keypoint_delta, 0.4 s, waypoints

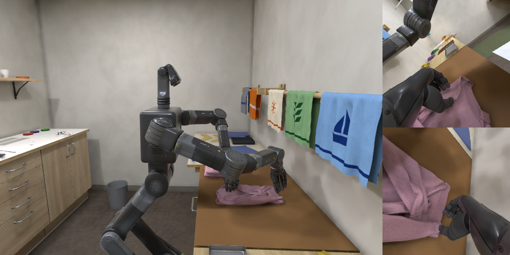R 443 537 1122, 12 96 -25, 33 20 92, 27, tips 15 26 124, 21 68 125, 4 68 125, -13 68 122, -27 70 109. L 185 533 1132, 0 94 -35, -1 35 94, 26, tips 15 -26 124, 21 -67 125, 4 -68 126, -13 -68 122, -28 -70 109. Base. Camera 1390, 0 18 98, 100 1 0

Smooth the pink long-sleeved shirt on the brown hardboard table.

R497472493494505507496502519t500497500i500503500m500503500r500503499l500503501 L502473510499505522502507508t500503500i500497500m500497499r500497500l500497500 B500500500
